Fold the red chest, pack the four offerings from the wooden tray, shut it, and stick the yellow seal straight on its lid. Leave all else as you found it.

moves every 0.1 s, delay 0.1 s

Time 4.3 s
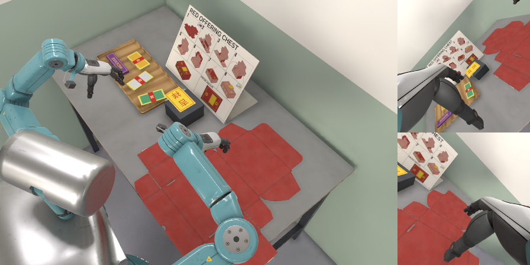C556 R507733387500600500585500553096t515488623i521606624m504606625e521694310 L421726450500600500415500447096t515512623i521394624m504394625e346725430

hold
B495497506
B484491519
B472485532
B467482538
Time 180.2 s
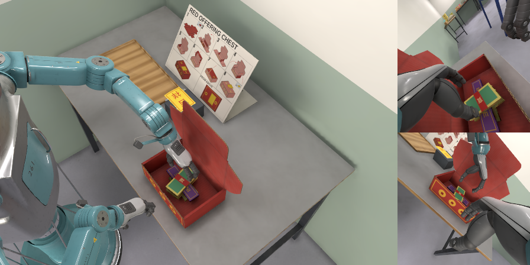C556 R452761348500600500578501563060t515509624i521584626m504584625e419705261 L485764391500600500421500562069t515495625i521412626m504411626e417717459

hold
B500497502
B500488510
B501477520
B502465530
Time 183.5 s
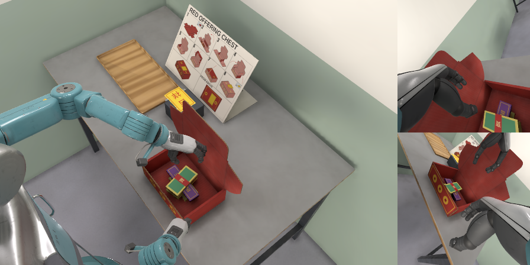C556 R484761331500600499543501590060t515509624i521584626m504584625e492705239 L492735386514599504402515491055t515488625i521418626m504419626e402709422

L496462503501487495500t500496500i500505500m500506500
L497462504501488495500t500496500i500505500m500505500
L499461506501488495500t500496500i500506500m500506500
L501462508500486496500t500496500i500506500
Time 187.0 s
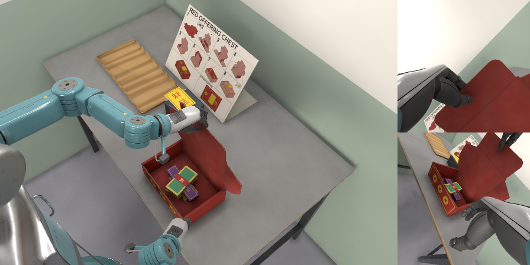C556 R484761331500600500543500590060t515509624i521584626m504584625e492706239 L502715403545583534430556456004t515465625i522445627m504447625e406702420

L488510491511500485500t503475490i498519492m501505496e493515503
L486511490511500486500t503475489i498520491m501506496
L486513490511500486500i499520491
L487516490510500487500t503477490i499518492
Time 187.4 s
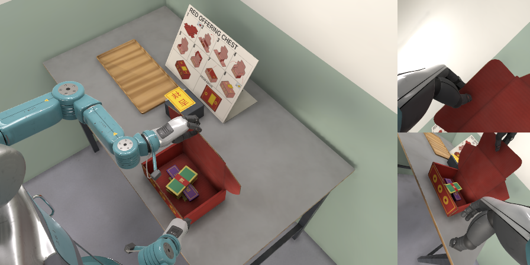C556 R484761331500600500543500590060t515509624i521584626m504584625e492706239 L498717399561565546444576466000t515462624i521448625m505448624e403709421

L488519491508500490500i498517492
L489523492507500491500
L491526494506499492500e497516494
L493528495506499493500t503480492i500519491m500507497
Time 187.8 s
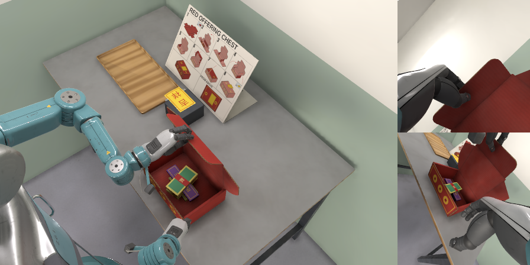C556 R484761331500600500543500590060t515509624i521584626m504584625e492706239 L492721395571547553459588477000t514459623i519447626m505447624e401716420

L495526496506499494500t502485494i501515494m500505498
L497524497505500495500t501494498i500505499m500501500
L500522498504500496500t499498499i498499500m500498500
L502522499502500498500t499499499i498499500m500498500
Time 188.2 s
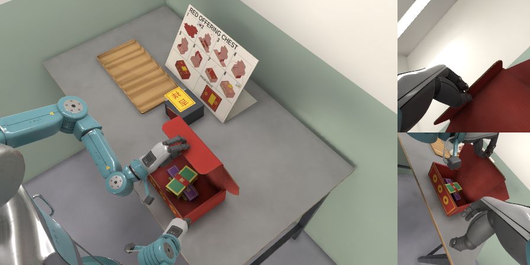C556 R484761331500600499543501590060t515509624i521584626m504584625e492705239 L489730393575534556469594484000t516462624i522448626m505448623e400722418

L502520500502500499500t499498499i499502499m500501499
L503519500t500498499i499503499m500502499e502506495
L503519501t500500499i499501499m500500499e502504495
L503514501t500503499i499492499m500497499
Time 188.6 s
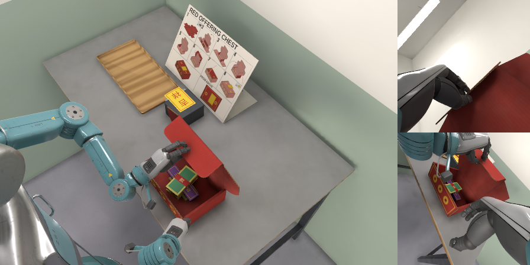C556 R484761331500600499543500590060t515509624i521584626m504584625e492705239 L489736393577529557473596488009t515465624i520441627m505441625e399726415

Lt500504499i500493498m500497499
Lt500504500i501496497m500498499
Lt500502501i501500497
Lt500500501i502503499
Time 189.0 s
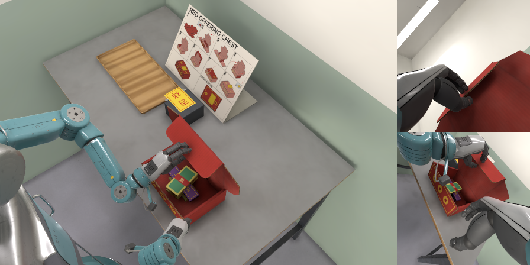C556 R484761331500600499543501590060t515509624i521584626m504584625e492705239 L490739393576530557472595488021t515469623i519434625m504434625e400727415

Li501503501m500503499
Li501503501m500504499
Li500504501m500504499
R505498501501501501500t500502500 L502498501499499502500t500502500i501501500m500502499
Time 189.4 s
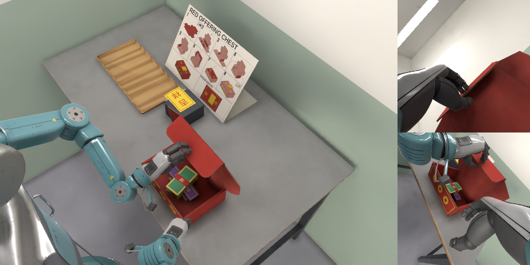C556 R484761331500600499543501590060t515509624i521584626m504584625e492705239 L490739393576530557472595487021t515470624i521435625m504434625e400727415

R520491504504506505500t500506500i500497500m500498500 L501486501497499505500m500501500
R534484506507510509500t500503500m500497500 L501473501496500507500t501504500i500498500m500497500
R539480507509511512500t500504500m500499500 L503467503495500508500i500498500e502480512
R540479506509511512500t500499500 L504467504494500508500t500503500i500497500m500496501e503478510
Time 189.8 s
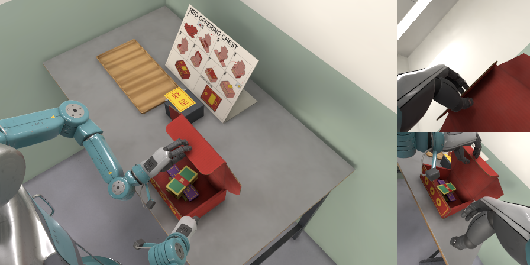C556 R491758333493600505550499587054t515513624i521582626m504583625e492704237 L490734393574536556467593484022t515472624i522434626m504435625e399724417

R540479506509512512500t500502500i500498500m500499500 L500466501493500509500t500503500i500496500m500497501e503478509
R539480507508512511500t500506500i500496500m500497500 L492468499491500510500t500503500e501481509
R539483509508512510500t500501500i500498500 L482477500488501510500m500498500
R540487512509513510500t500503500i500498500 L476487506486502508500
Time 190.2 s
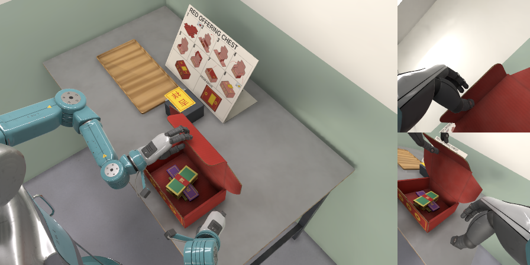C556 R507749337477595519564500577050t515515624i521580626m504581625e492701236 L489720393569551551455586474030t515475624i521430626m504431626e400715421

R541492516509513509500t500498500m500498500 L474498514484502505500
R540495519510513508500t500499500m499500500 L474505520482502503500
R539496522510513508500m500498500 L474507523482503503500e461502523
R536495525510513507500i500499500e508504524 L474507523482503503500e458498522
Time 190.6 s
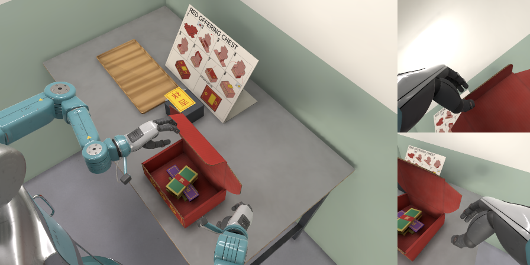C556 R524744344469588536577500564048t515516624i521578626m504579625e494703243 L478719397565567535447573457032t515476624i521430626m504429625e390715428

R531494529511513506500 L475507523482502502500e456497520
R524494528510512505500t500501500 L475508523482502502500
R513497518506507503500 L475508523482503503500
L476508524482503503500
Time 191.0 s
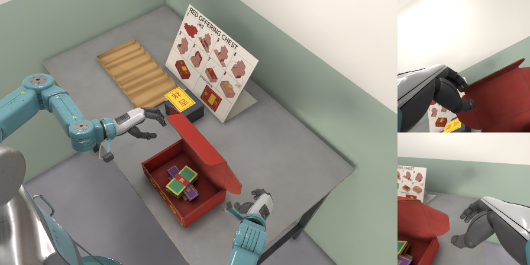C556 R537742356469578554587501549047t515516624i521577626m504578625e497705253 L467722406564576514443558442032t515476624i521429626m504429625e371714437

L478508525482503503500
L482510527482503503500t500501500i500499500m500499500
L488513531483503504500
L495515536483503505500t500503500i500497500m500498500
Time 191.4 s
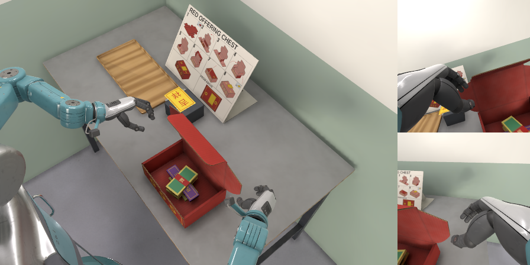C556 R538741358469577556588500548046t515516624i521577626m504578625e497705255 L458726415561579490438539431033t515477624i521429626m504429625e351710440

L505517540484503506500m500498500e486487502
L515518543485503506500t500503500m500498500
L523518544488503506500t500503500i500498500m500497500
L527519542490504506500t500503500
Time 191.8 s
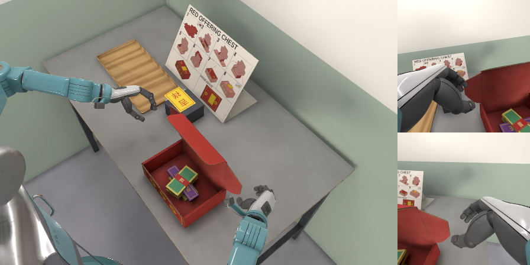C556 R538741358469577556588500548046t515516624i521577626m504578625e497705254 L459733431554578469433517428038t515479624i521427626m504427625e344706441

L529519541490503506500t500504500i500497500m500496500
L526517537492502505500
L515510521496501503500
L505503506499501501500
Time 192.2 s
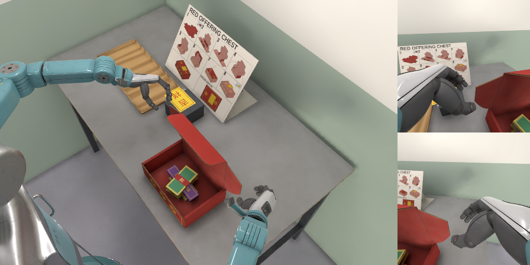C556 R538741358469577556588500548046t515516624i521577626m504578625e497705254 L469741448546577455429501430045t515483624i521424626m504423626e357707441

L500500500
hold
hold
hold
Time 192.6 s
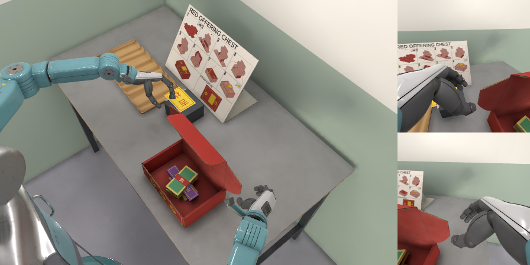C556 R538741358469577556588500548046t515516624i521577626m504578625e497705254 L470741449545577454428500430046t515484624i521423626m504422626e360707441

hold
hold
R500500501
hold
hold
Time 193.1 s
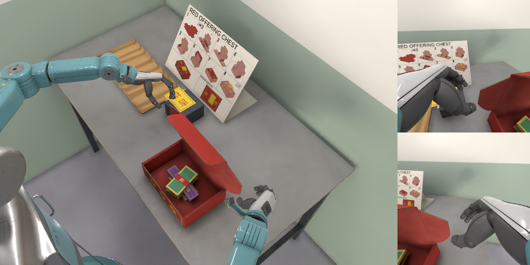C556 R538741358469577556588500548046t515516624i521577626m504578625e497705255 L470741449545577454428500430046t515484624i521423626m504422626e359707441

R494503508501501500500t500501500i500498500m500499500 L504503491500498500500t500498500i500502500m500502500
R488506515t500503500 L508506482500497500500t501495499i500504499
R485508519500502500500t500509499i500494499m500497500 L511507478500496500500t501489498i499508498m500504499
R486507517t500504500i500495500m500495500 L510506481500497500500t500495500i500505500m500505500
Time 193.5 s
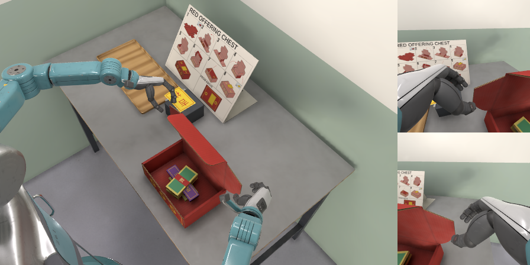C556 R535743362470576557588500547043t515518624i521576626m504577625e498706256 L473743445546577455430500428041t515481624i521426625m504424625e360708441

R490504512t500504500i500495500m500495500 L507504486500498500500m500505500e506500499
R495501508t500503500i500496500m500495500 L505502492t500500501i500500501m500501500
R497500506i500496500m500495500 L504499495t501491498i500506498m500503499
R497500505t500504499i500497499m500499499 L504500496t500497500i500505500m500505500
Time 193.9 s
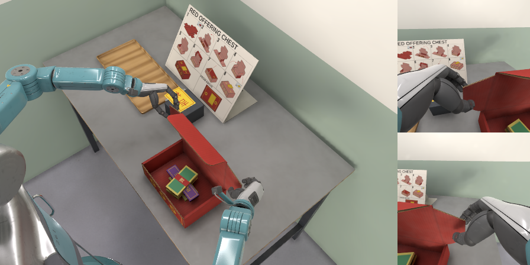C556 R531744367471576557589500546031t516524624i521569625m504571625e498708259 L476744440547577457432500426032t515476624i521430626m504428625e363708440

R497500504t500510498i500493499m500497499 L504500496t500497500m500504500
R497500504t499503500i500498500m500496500 L503500496t499500501m500504500
R498500503t500502500i500499500m500499500 L502500497t500497500i500502499m500501500
Rt501508498i500494498m500496499 Lt500500501i500500499m500502500
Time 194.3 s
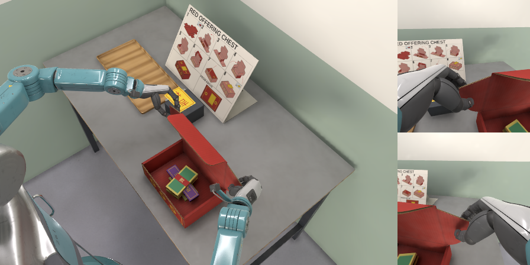C556 R530744369471576557589500546021t515530623i521565625m504567625e498708261 L477744438547577457432500426023t515472624i521435626m504433625e364709440

Rt500498500i500501500m500501500 Lt500498499i500502499m500501500
Rt500503500i500498500m500498500 Lt500493498i500506499m500502499
Rt499496502i500503502m500500501 Lt500496500i500502501m500504500
Rt500500501i500498501m500497501 Li500502501
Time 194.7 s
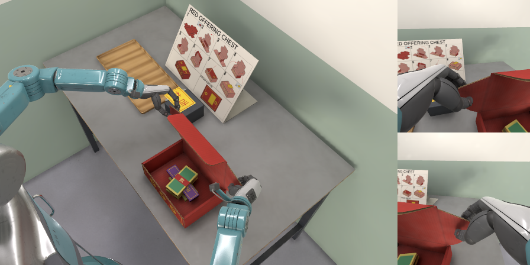C556 R530744369471576557589500546017t516532623i521563624m504566624e498708261 L477744438547577457432500426016t516468623i521439624m504435625e365709440

Rt500502501i500497501m500496501 Li500502501m500503501
Rt500504500i500495500m500495500 Lt500498500i500505500m500504500
Rt500504500i500494500m500495500 Lt500496500i500505500m500505500
Rt500504500i500494500m500495500 Li500505500m500505500
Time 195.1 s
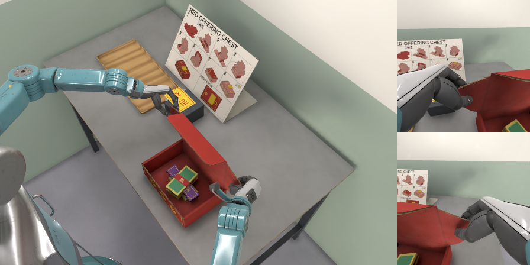C556 R530744369471576557589500546012t515534624i521560626m504561625e498708261 L477744438547577457432500426011t515466624i521442625m504440625e365709440

Rt500503500i500494500m500495500 Lt500497500i500505500m500505500
Rt500504500i500494500m500495500 Lt500496500i500506500m500505500
Rt500504500i500495500m500495500 Lm500505500
Rt500504500m500495500 Lt500498500m500500499
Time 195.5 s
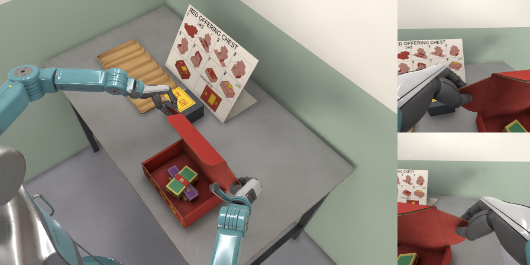C556 R530744369471576557589500546002t516537624i521553626m504555626e498708261 L477744438547577457432500426002t516463624i521447626m504445626e365709440

Rt500505498i499495498m500498499 Lt500493497i499506497m500502498
Rt501513495i499490496m500496497 Lt501485494i499510495m500505497
Rt502520491i499486494m500494496 Lt502480492i498513494m501507497
Ri499487494
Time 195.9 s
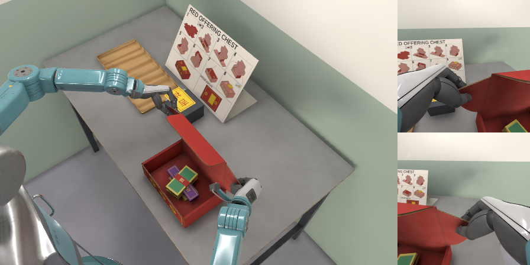C556 R530744369471576557589500546000t515539624i522551626m504554625e498708261 L477744438547577456432500426000t515461624i521449625m504446625e365709440

Rt502520492i498486494m500493497 Li499513494
R496500499500504500500 L497500497500496500500i500514494
R489500497500511500500 L493501492500489501500
R483501495500516500500 L491500486500484501500
R482501497500518500500e498506498 L492500484500482500500
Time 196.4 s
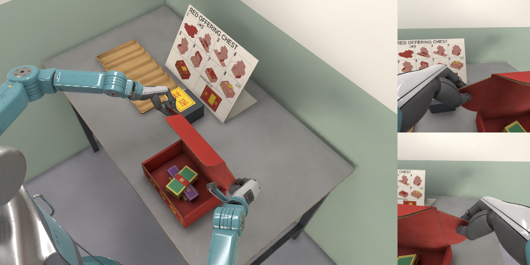C556 R528744368475577559592500539000t515539624i522550626m504554625e498709260 L476744437550577460438500422000t515461624i520449625m505446625e363709440

R482500500500519501500e499506504 L495500483499482499500
R481500503501519501500 L497500481499482499500
R480500505501518500500 L499500480499482499500
R480500507501517500500 L500500479500482500500t506483493m500507497
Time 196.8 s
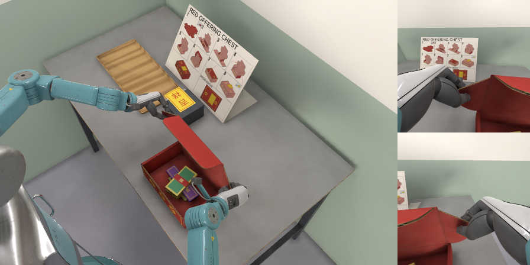C556 R523744366493577563599500512000t514540624i522551626m504554625e497712259 L473744433559577475461500408000t513460623i520448625m505446625e364713439

R481500508500517501500t504519493i498484493 L502501480500483500500e526508491
R483500508500518501500 L503501481500483500500e528507490
R484500509500518500500t501520492m501497498 L503501482499482500500e531508487
R483501511500517500500i492483492m500499499 L505501483499482500500t502482492m500502499
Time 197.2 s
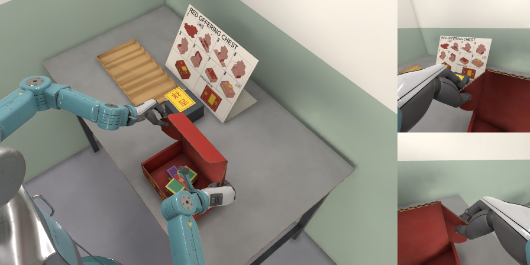C556 R517744367510577564599500485000t519538624i527552626m504550624e496716269 L473744426564577492487500401000t516460624i520447626m505449624e373717435

R484500512500517500500 L506501483500483500500
R485500513500518500500e493505541 L508501482500483501500
R484502510502515499500e492505532 L504503481500485499500
R481508502504509498500e493509516 L496508480500491497500
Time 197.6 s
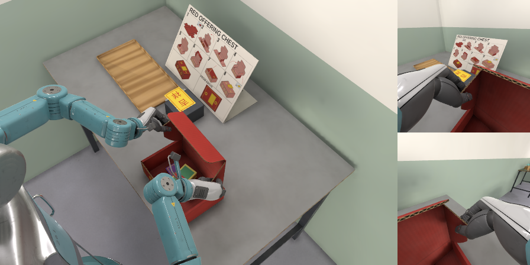C556 R512744370526577559591500459000t517539624i523553626m504550624e494719284 L474744422564576509514500401000t518461624i520446626m505450624e386720429

R479514494506504497500 L488515481501496494500t499482493m499500500
R479519491508501495500 L484519482502500490500
R481522490511499494500t499520491m501499500 L485522484502502487500
R482524491514498493500e487528479 L486525485502502485500e476527495
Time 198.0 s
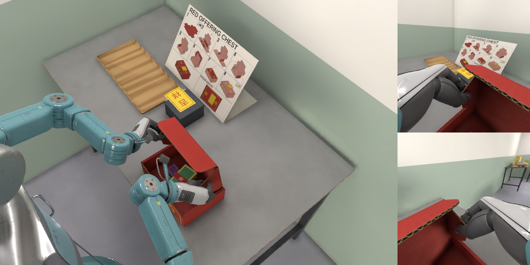C556 R506748368537569562586499450000t518539624i522554626m504550623e491724285 L470748416570569518525501403000t517461624i520445626m504449624e387726425

R484527492515498492500e482533477 L488527486502502484500e473531491
R485529493515498492500e478534478 L489529487502502483500e472533488
R487531495515498492500e475534478 L491532489503503483500e470533484
R488534496515498492500e471534479 L493534490503503483500e470533480
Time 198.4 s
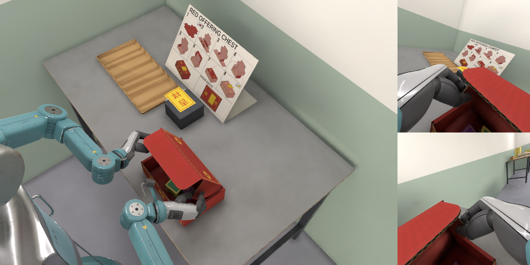C556 R500756364544549575586500449000t517539624i523553626m505551624e485737276 L464756411584549522525501403000t517460624i520445627m504448624e376738422

R490529498511497494500e475526484 L495529492502503487500t499483493i500519492m501502499e476525482
R494517501505497498500 L499517494e488513490
R497508503
Lt495482492i492516493
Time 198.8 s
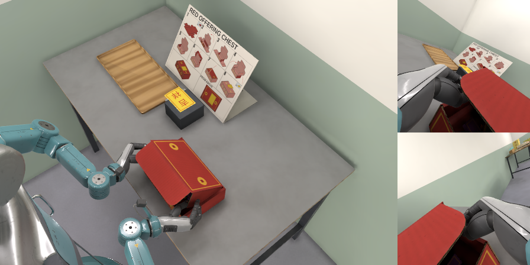C556 R497764362549531582586499449000t515539624i523554627m505553625e476747269 L461765409592532524525501403000t519461624i528446626m504448624e367748415

hold
R497503504 Lt496486495i492514495m500501500
Lt500496499i499505499m500501500
L502500496t502501501i504501500m500500499e497503497
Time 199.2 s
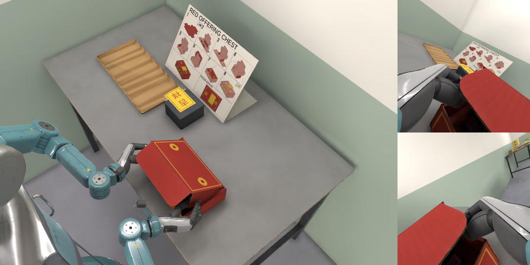C556 R497765362549531582586500449000t516539624i523554627m505553625e476747270 L462765409592532524525500403000t518461624i525445627m504447625e367748415

Lt502502500i505501499m500499499
Li503499499
Rt502520492i496480491 Li501501499
Lt498501500i498498499m500496501
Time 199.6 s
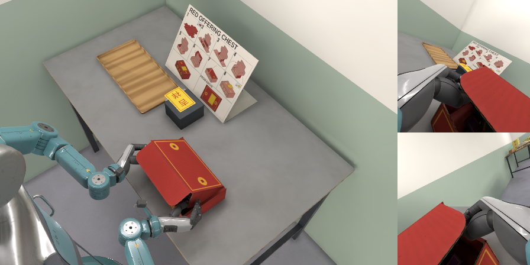C556 R497765362549531582586500449000t516539624i523554627m505553625e476747270 L462765408592533522524500403005t520464624i530442627m504446624e366749414

Lt497503500i498496499m500495501
Ri494479490 L501499498t497503500e497503496
L501499499i499497499
Lt499503500i498496499m500497500
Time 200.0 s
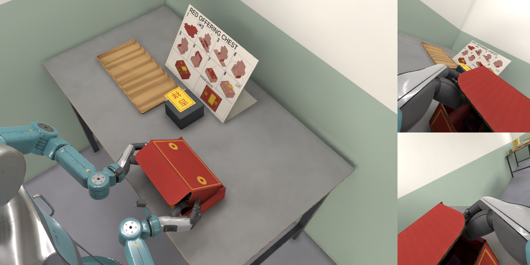C556 R497765362548531582586500449000t517539624i525553626m505553625e476747270 L462765408592532522523500403012t518467624i528438626m504442625e366749414

L501500500t499501500i496497499m500497500
L499500499t498502500i494497499m500496500e496505496
L493500495500502501500t498503500i495497499m500495500e488508494
L487500491500505502500t499504500i495498499m500494500e480508494
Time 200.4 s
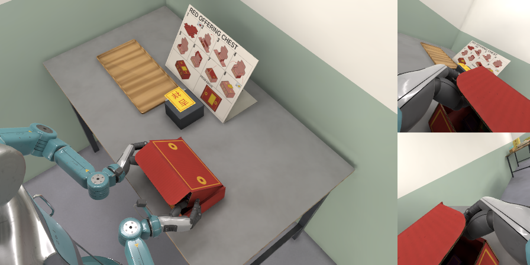C556 R497765362548531582586500450000t516539624i524553626m505553625e476747270 L462765408592532521523500403018t517469624i524434625m504438625e365750413

L483500489500506502500t499505500i496497499m500493500e476507495
L483500489499506502500t499505500i497498500m500494500e476505496
L483499494499507507500t500505500i497497500e479498504
L484497502500508512500t500504500m500498500e484490514
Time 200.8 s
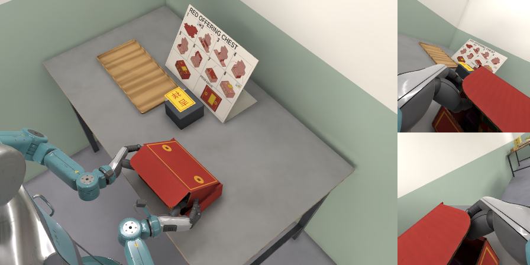C556 R496765362547531583587500450000t516538624i523552626m505552625e476747270 L455765403592535514515500401030t515474624i518429624m504430625e356753410

L486496509501507515500t500503500i501499501e489484520
L488495513501507517500t500503500i503499501m500498500e493481522
L490494514500507518500e495479522
L490495515500507518500t500503500i503499500m500497500e497479521
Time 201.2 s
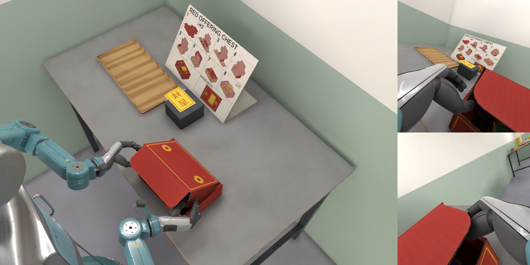C556 R497765362547531583587501451000t516538624i523552626m505552625e476747269 L449764405584554505505502400036t515478624i518427625m504428625e350747417

L490494515501508518500m500498500
L491494514501509518500t500503500i501498500m500498500
L494491513501510517500i500498500m500498500
Rt503521492i496480491m500498499 L496489512502512515500t500503500i500497500m500498500
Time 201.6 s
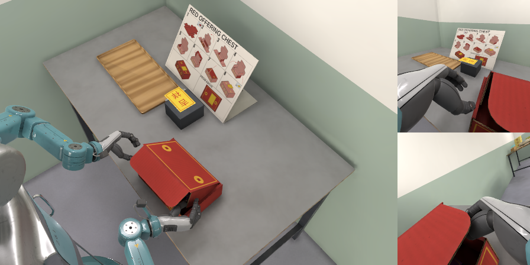C556 R497765362547531583587501451000t516538624i523552626m505552625e476747269 L444762411568574496492502400040t515481624i521426625m504425625e349738426

L499487510503514512500m500498500
L502485508503516509500t500503500i500498500m500498500
Ri498482492 L505483506504518506500
L508482504504519504500i500498500m500498500
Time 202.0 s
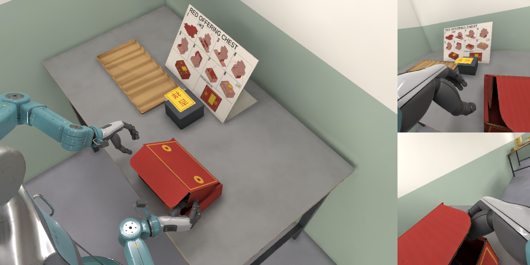C556 R497765362547531583587500451000t516538624i521552626m505552625e476747269 L443757415551585487472502404046t515483624i521423625m504423625e348729432

L509481502503519503500
Ri497481491 L510481502503519502500t500502500i500498500m500498500
L510481502503519502500e499480508
L510481501503519502500t500502500i500498500m500498500e501481508
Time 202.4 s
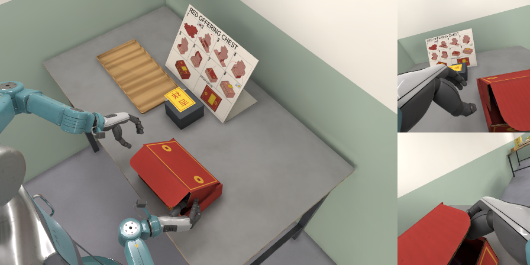C556 R496765362547531583587500451000t516538624i522552626m505552625e476747269 L446750416542588479447505415049t515485624i521421625m504421625e346721436

L511481500504518502500e504484507
L512482498504518502500t501502500i500498500m500498500
L515482494504519503500
L518483489505518504500t500503500i500498500m500498500
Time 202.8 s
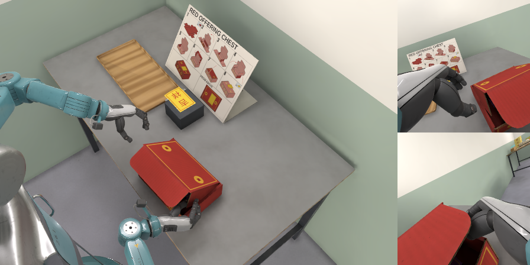C556 R497765362547531583587500451000t516538624i521551626m505552625e476747270 L450742415533591474426507433053t515487624i521419625m504419625e349714439

L523486479507516505500t500503500i500497500m500498500
L528490469508513506500
L531497460508507506500t500503500i500497500m500497500
Rt502516494i498486494m500499499 L532503455508501506500
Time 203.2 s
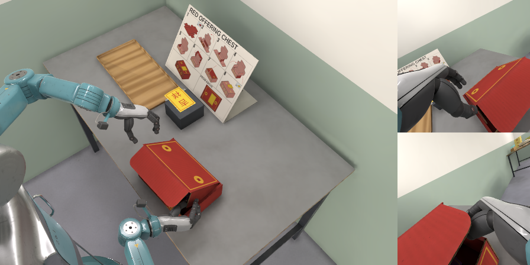C556 R497765362547531583587500451000t516538624i521551626m505552625e476747270 L459736407519595476412506453059t515490624i521416625m504417625e364712439

Rt501506498i499495498m500499500 L532506453508499506500t500503500i500497500m500497500e564496475
R499502500t500499500i501500500m500501500e496503498 L530505455508498506500
Rt500499500i501501500m500501500e496504497 L518503472
Rt500498500i500502500m500502500 L506501489
